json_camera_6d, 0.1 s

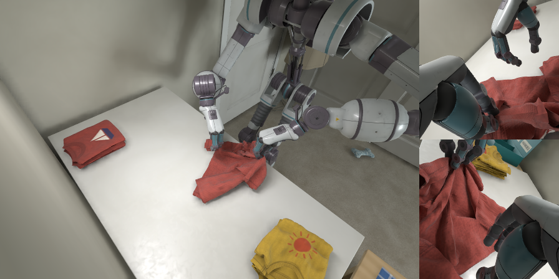R 21 8 1013, -5 69 72, 26 70 -66, 38, tips 21 29 153, 30 87 155, 6 88 154. L 208 57 927, -23 69 69, 95 0 31, 0, tips 21 -46 154, 31 -64 155, 6 -60 154. Base. Camera 841, 5 -68 -73
{"right": {"position": [0.021, 0.008, 1.013], "rotation": [0.966, -0.153, 0.210, 0.256, 0.703, -0.664], "gripper": 0.038, "thumb": [0.021, 0.029, 0.153], "index": [0.030, 0.087, 0.155], "middle": [0.006, 0.088, 0.154]}, "left": {"position": [0.208, 0.057, 0.927], "rotation": [-0.214, -0.723, 0.657, 0.949, 0.004, 0.314], "gripper": 0.000, "thumb": [0.021, -0.046, 0.154], "index": [0.031, -0.064, 0.155], "middle": [0.006, -0.060, 0.154]}, "base": [0.000, 0.000, 0.000]}

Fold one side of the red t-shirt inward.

{"right": {"position": [0.040, 0.039, 1.008], "rotation": [0.966, -0.151, 0.212, 0.255, 0.709, -0.658], "gripper": 0.039, "thumb": [0.021, 0.029, 0.153], "index": [0.030, 0.087, 0.154], "middle": [0.006, 0.088, 0.154]}, "left": {"position": [0.208, 0.057, 0.927], "rotation": [-0.213, -0.729, 0.650, 0.949, 0.004, 0.316], "gripper": 0.000, "thumb": [0.024, -0.074, 0.143], "index": [0.028, -0.043, 0.146], "middle": [0.007, -0.054, 0.150]}, "base": [0.000, 0.000, 0.000]}
